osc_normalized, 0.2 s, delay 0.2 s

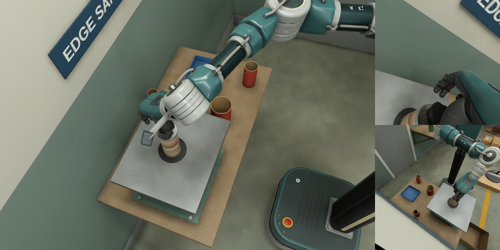R 614 209 1064, 1 0 -100, 95 -32 1, 58, tips 20 10 124, 24 84 125, 7 83 125, -10 40 66, -21 40 59. Base. Camera 346 520 1758, 25 -43 -87, -92 -38 -8

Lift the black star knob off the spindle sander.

[0.000, 0.005, -0.001, 0.000, 0.000, 0.000, -0.22, 0.000, 0.000, 0.000, 0.000, 0.000, 0.000, 0.000, 0.000, 0.000, 0.000, 0.000, 0.000, 0.000, 0.000, 0.000, 0.000, 0.000, 0.000]
